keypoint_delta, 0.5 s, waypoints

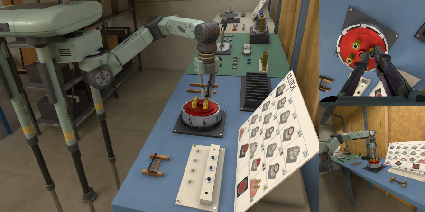R 155 472 933, 0 100 0, 98 0 18, 15. Base. Camera 605, -4 49 87, 100 8 0

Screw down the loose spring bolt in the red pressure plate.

R499500500510500512491501488 B500500500
